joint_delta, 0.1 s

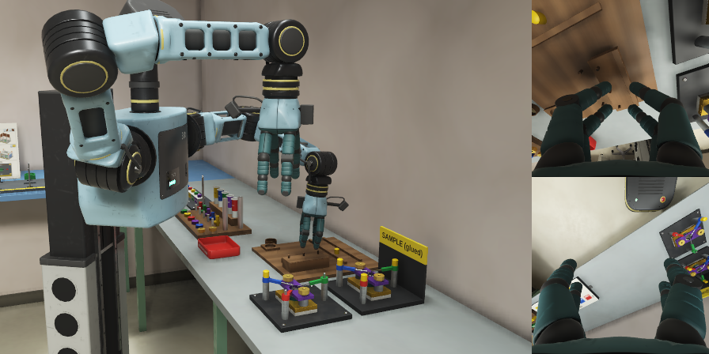R joints -10 132 32 109 -45 91 125, 389 -271 381, 0 0 -100, 0 100 0, 112, tips 19 -66 131, 19 66 131, -19 66 131, -19 -66 131. L joints 95 71 -111 113 -89 78 -39, 396 301 87, -12 -3 -99, 17 -99 1, 23, tips 18 19 131, 19 -19 131, -19 -19 131, -19 19 131. Torso joints 662. Base. Camera 509 -1156 566, -16 97 -20, 99 16 1

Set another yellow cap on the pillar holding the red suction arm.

R500501500500500500500500 L482522507381513485474499t500501500i500500500m500500500r500500500 B500500500
